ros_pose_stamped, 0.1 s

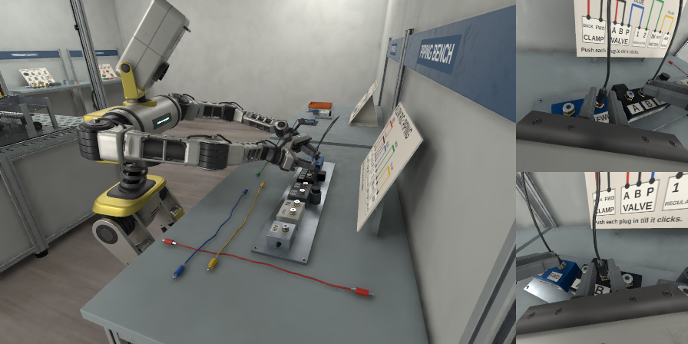R 607 165 84, 89 28 -35, 30 -95 0, 23. L 625 288 85, 76 -56 -34, -59 -80 0, 21. Base. Camera 594 -809 497, -18 89 -42, 98 19 -2
right_pose: {position: {x: 0.6065, y: 0.1649, z: 0.0841}, orientation: {x: -0.811, y: -0.125, z: -0.565, w: 0.087}}
right_gripper: {position: 0.0225}
left_pose: {position: {x: 0.6252, y: 0.2875, z: 0.0854}, orientation: {x: 0.779, y: -0.257, z: 0.544, w: 0.179}}
left_gripper: {position: 0.0210}
base: {forward: 0.0000, left: 0.0000, turn_left: 0.000}

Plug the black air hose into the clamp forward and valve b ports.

right_pose: {position: {x: 0.6064, y: 0.1653, z: 0.0845}, orientation: {x: -0.809, y: -0.125, z: -0.567, w: 0.088}}
right_gripper: {position: 0.0275}
left_pose: {position: {x: 0.6246, y: 0.2875, z: 0.0860}, orientation: {x: 0.778, y: -0.257, z: 0.544, w: 0.179}}
left_gripper: {position: 0.0274}
base: {forward: 0.0001, left: 0.0000, turn_left: 0.000}
